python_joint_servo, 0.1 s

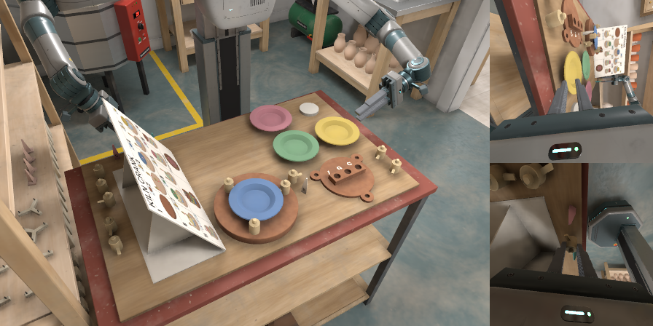R joints 94 98 -114 105 -65 63 98, 389 -533 892, 12 48 -87, -97 23 0, 26. L joints 37 46 -42 84 120 -67 10, 612 189 886, 3 -91 -41, 1 -41 91, 21. Torso joints 733. Base. Camera 1323 -612 1640, -64 32 -70, 45 89 -1
right.servo_j([1.637, 1.718, -1.989, 1.833, -1.126, 1.094, 1.716])
right.gripper.move(0.026)
left.servo_j([0.648, 0.799, -0.739, 1.460, 2.092, -1.173, 0.179])
left.gripper.move(0.021)
torso.move(0.733)
base.move(0.000, 0.000, 0.000)

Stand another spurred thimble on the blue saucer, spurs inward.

right.servo_j([1.667, 1.802, -1.966, 1.868, -1.139, 1.205, 1.640])
right.gripper.move(0.000)
left.servo_j([0.648, 0.798, -0.739, 1.458, 2.092, -1.174, 0.178])
